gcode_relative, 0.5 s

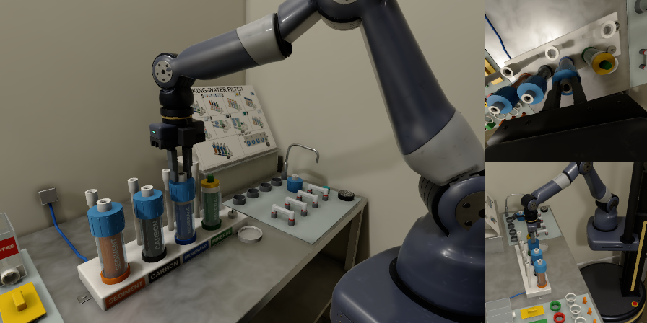R 480 328 203, 1 0 -100, 22 -98 0, 23. Base. Camera -82 498 418, 82 -49 -31, -51 -86 1

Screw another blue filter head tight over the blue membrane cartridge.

G91 G1 X-0.1 Y0.3 Z-0.4 A0.1 B0.1 C-61.1 S0.0
